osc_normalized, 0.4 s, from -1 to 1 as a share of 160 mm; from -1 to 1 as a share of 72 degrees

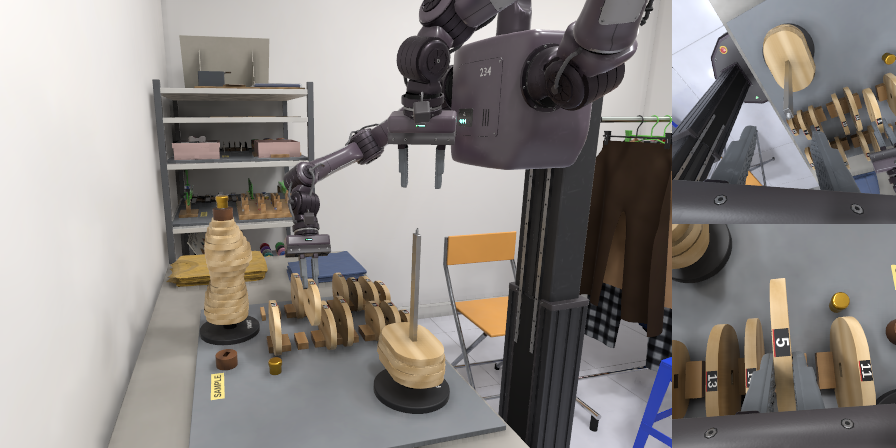R 485 -139 177, 5 49 -87, 100 -4 4, 15. L 349 162 468, -13 -20 -97, 84 -55 0, 49. Base. Camera 736 898 580, -28 -93 -23, -96 29 0

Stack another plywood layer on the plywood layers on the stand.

[-0.110, 0.187, 0.232, 0.016, -0.174, 0.018, 1.00, 0.000, 0.000, 0.000, 0.000, 0.000, 0.000, 0.11, 0.000, 0.000, 0.000]
